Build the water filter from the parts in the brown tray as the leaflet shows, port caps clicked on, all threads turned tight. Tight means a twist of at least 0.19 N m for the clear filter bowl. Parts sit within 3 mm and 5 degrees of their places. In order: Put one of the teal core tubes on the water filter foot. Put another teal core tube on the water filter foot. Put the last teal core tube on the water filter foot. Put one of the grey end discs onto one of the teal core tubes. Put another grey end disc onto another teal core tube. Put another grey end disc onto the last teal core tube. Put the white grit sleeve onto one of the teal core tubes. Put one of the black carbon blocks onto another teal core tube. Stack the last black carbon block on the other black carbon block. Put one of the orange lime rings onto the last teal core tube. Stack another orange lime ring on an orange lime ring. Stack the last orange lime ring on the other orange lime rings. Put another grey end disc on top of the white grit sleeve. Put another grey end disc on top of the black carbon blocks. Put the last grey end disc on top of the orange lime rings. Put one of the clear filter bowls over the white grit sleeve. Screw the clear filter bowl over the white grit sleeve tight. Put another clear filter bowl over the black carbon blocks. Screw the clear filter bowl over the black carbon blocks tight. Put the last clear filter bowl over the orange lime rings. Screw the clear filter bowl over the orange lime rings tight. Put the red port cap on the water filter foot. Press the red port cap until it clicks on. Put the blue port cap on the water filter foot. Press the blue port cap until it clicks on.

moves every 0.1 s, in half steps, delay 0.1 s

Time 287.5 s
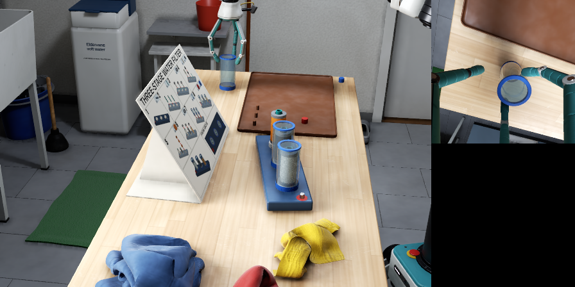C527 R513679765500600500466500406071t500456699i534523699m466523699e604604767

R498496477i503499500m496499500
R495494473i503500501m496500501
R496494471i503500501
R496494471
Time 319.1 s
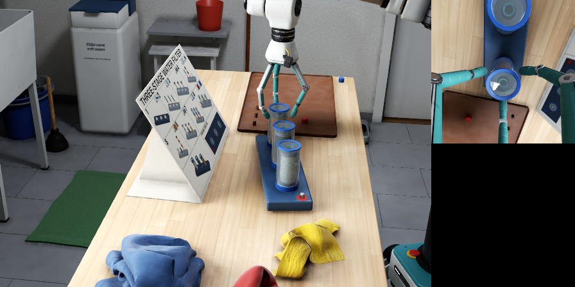C527 R543671634500600500407500536064t500462699i533519700m467519700e575598717

hold
R501498498
hold
hold
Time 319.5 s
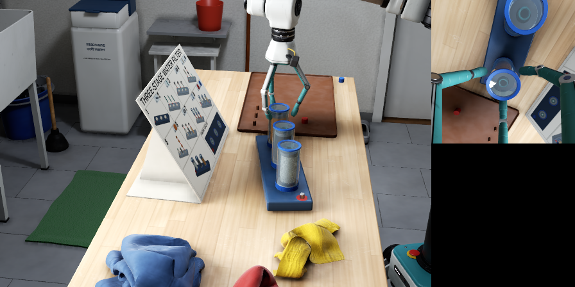C527 R543671633500600500403500524064t500462699i533519700m467519700e575598717

Rt500502501i497498500m503499500
Rt500504501i495497500m504497500
Rt500505500m504497500
Rt500506500i495497500m504497500
Rt500506500i495497500m505498500
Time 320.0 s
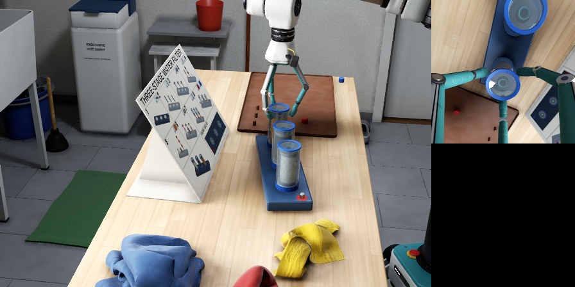C527 R543671633500600500403500524055t500466700i529517700m470517700e575598716

Rt500500499i499499500m505498500
Rt500507498i490494497m509495498
Rt500515496i481489494m518489495
R503498499500506500500t500522494i473485490m525485491
R503498499500542500500i474485491
R503498499499584502500t500520495
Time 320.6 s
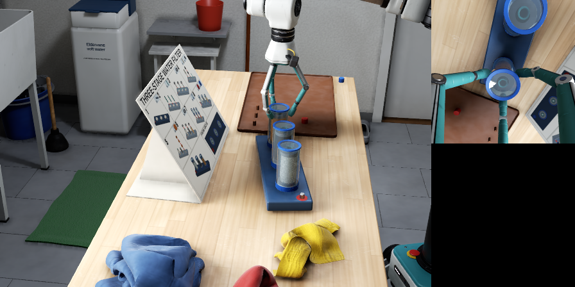C527 R543671633500600500403500525050t500469699i527516699m473515699e575598716

R503496499502618501500
R503496499502636501500
R503498497500642500500
R503498499500646500500e502486496
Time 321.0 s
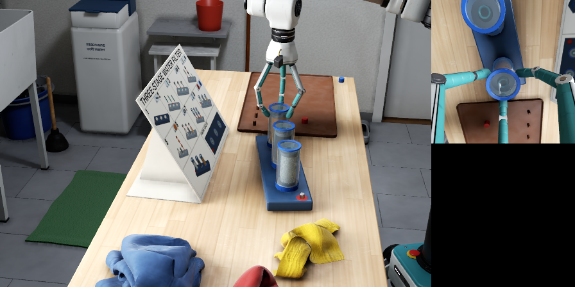C527 R543671633500600500433500575049t500469699i527516699m473515699e575598716

R503496499500646500500
R503496499500646500500
R503496499502646501500
R503498499500646500500
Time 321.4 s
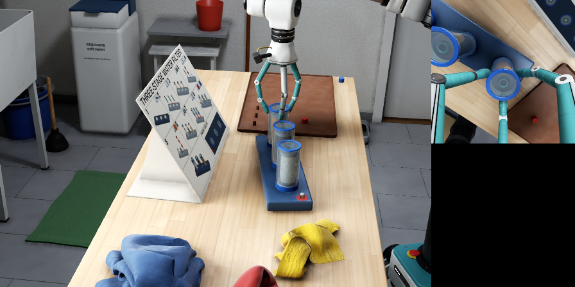C527 R543671633500600500504500600049t500469699i527516699m473515699e576595716

R503498499500646500500
R503498499500648500500
R503496499502648501500e506476496
R503496499502646501500i475484491
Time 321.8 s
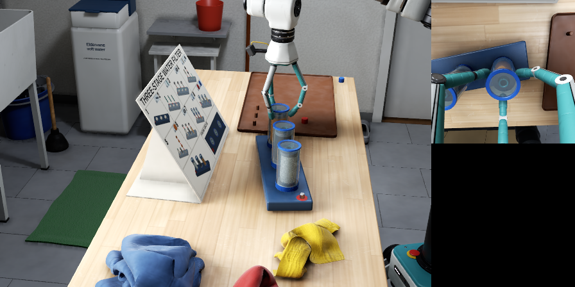C527 R543671633500600500573500569049t500469699i527516699m473515699e576593716

R503496499502646501500
R503498499500646500500
R503498499500646500500
R503498499500646500500e506480496
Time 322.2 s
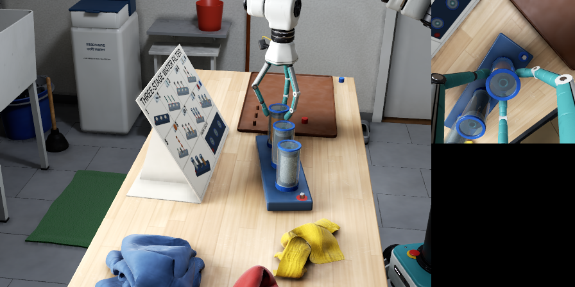C527 R543671633500600500600500508049t500469699i527516699m473515699e577590715

R503496499500646500500
R503496499500642500500
R503496499500618500500
R503496499500590500500
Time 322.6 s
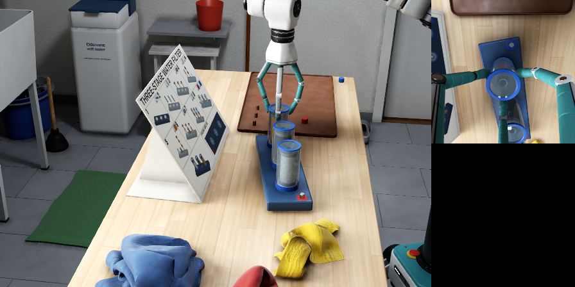C527 R543672633500600500572499430049t500469699i527515699m474516699e578586715

R503496499500568500500m522482492
R503496499500556500500i473488492m521481492
R504496500500552500500
R504496500500548500500i471490491m519480492
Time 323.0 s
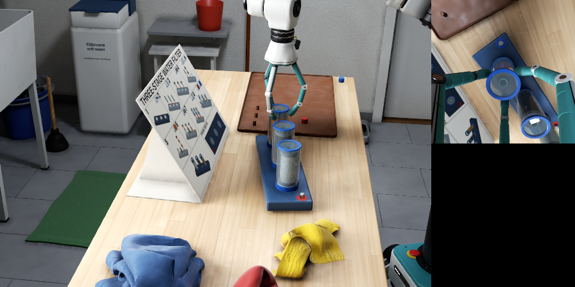C527 R542672633500600499541499409049t500469699i529513699m475518699e578584714

R504496500500536500500
Rm519479492
Ri470492492m518477492
hold
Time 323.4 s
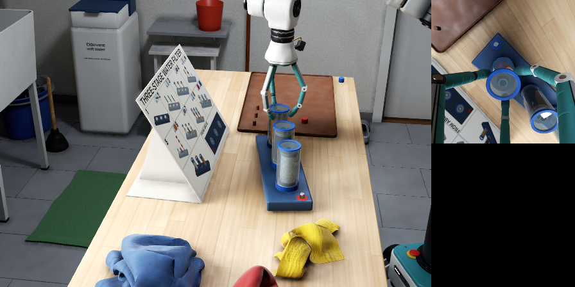C527 R542672633500600499525499403049t500469699i529512699m476519699e579584714

Ri469494492m517475492
Ri468495491m517474492
Rt500514497i478493494m513480494
Rt500505499i492499498m504493498
R503494499t500499500i501500500m500501500
Rt500499500i501501500m499501500
R503492499t500498500i501501500m499500500
R503482499t500498500i502502500m498500500
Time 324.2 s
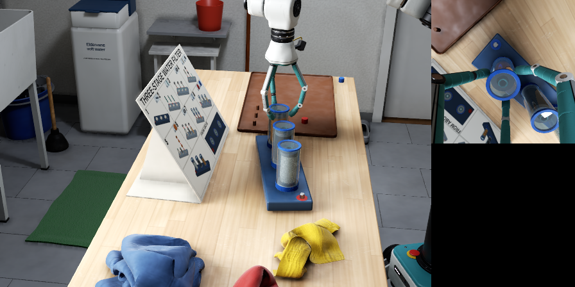C527 R543671633500600499524499403053t500467699i531512700m474521699e579583714

R503470499t500495500i505504500m494501500
R504446500t500495500i504505500m492501500
R508430506i502505500m494500500e515468507
R520430533500496500500t500498501m497499500
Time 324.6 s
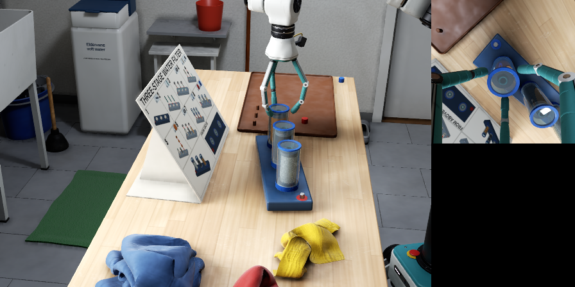C527 R543668634500600499523499403063t500462699i535516700m469522699e580582714

R535446567502492501500i500502500
R548484595500488500500i500501500
R555516609500484500500m500499500
R558544613500482500500
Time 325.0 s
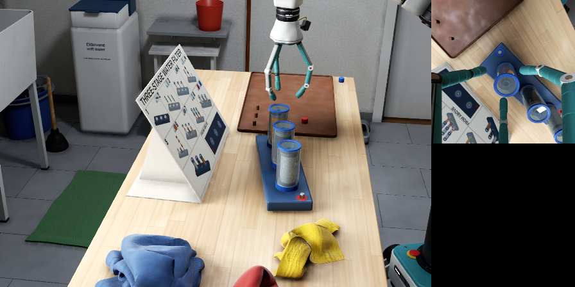C527 R547659641500600499526499403067t500460700i535519699m466521699e584577722

R559556611501482498500
R559564611501482498500
R560566609501482498500
R560568609500482500500e551546608
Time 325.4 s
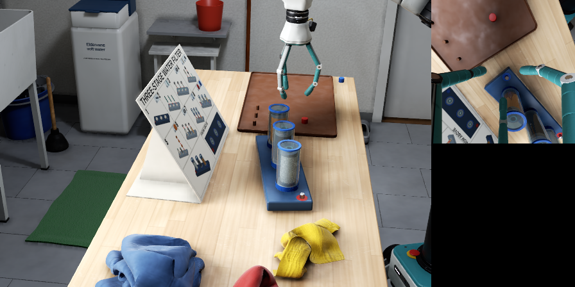C527 R555667659500600499535499406067t500460700i535520699m466520699e590582740

R559570607502482501500e556544603
R555572600502482501500
R549576589503484499500
R537578568501488498500
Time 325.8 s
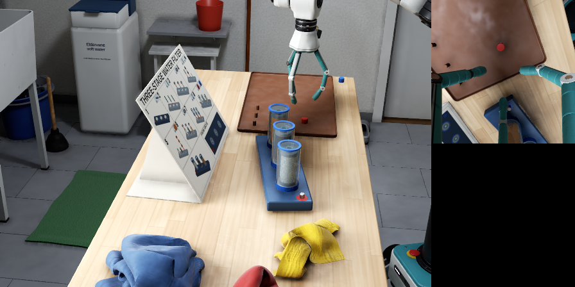C527 R564678675500600499544499410067t500460700i535520699m466520699e598588756

R526572548
R517560525500496500500
R510544511
R505526503
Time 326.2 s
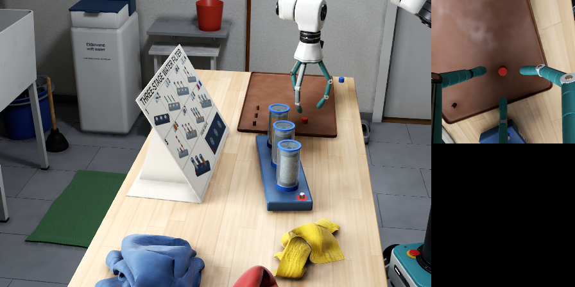C527 R569690684501600499548499413067t500460700i535520699m466520699e603595764

hold
hold
hold
hold
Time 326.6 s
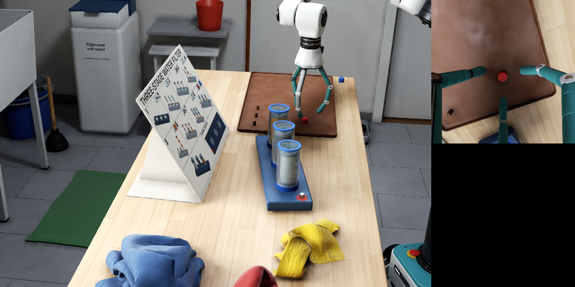C527 R570693685500600499549499413067t500460700i535520699m466520699e603597764

R501506498502500501500t500503500i497499500m502499500
R500516496t500509500i493496500m507496500
R500528496t500512500i490494500m510494500
R502534496t500513500i490494500m510494500e493528501
R501532498t500506500i495498500m509495500e494534504
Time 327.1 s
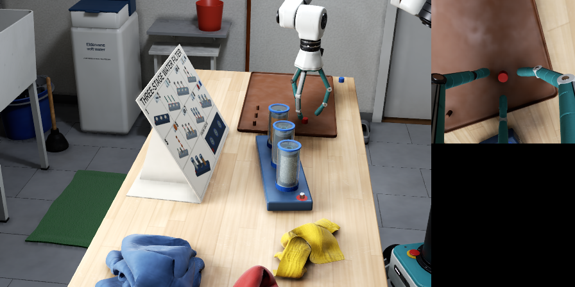C527 R569695685500600500549500413051t500469700i528516700m472516699e602597763

R503526499t500504500i495498500m504497500e498528504
Rt500504499i496498499m503498499
R503506499t500511497i488493497m510494497
Rt500501500i499499500m501500500
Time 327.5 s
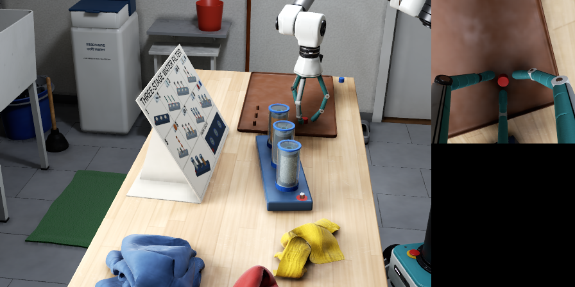C527 R569700685500600500549500413035t500477700i521513700m480512699e601601763

Rt500496501
hold
hold
Rt500503500i498499500m502499500
